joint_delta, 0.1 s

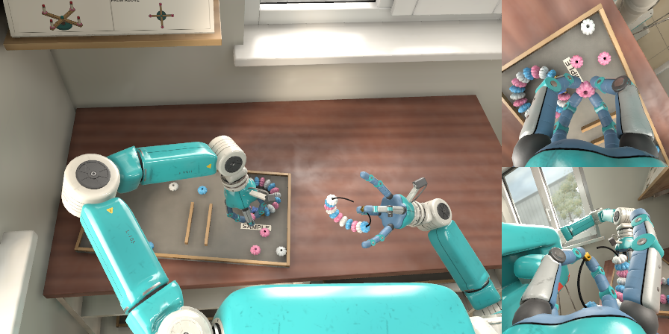R joints 18 32 -17 115 144 -58 78, 343 -104 224, -16 89 42, 38 45 -81, 6, tips 0 -10 123, 76 0 122, 0 10 123, -76 0 122. L joints 98 59 -94 110 -63 62 -108, 402 142 90, -18 -27 -95, -96 -15 22, 21, tips 0 18 123, 17 0 123, 0 -16 122, -17 0 123. Torso joints 368. Base. Camera -138 196 1080, 57 -5 -82, -3 -100 4

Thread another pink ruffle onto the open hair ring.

R501500500501500501501494t500506496i499500500m500492496r501500500 L473485575432660520415485t500496498i493500497m500506497r507500497 B500500500
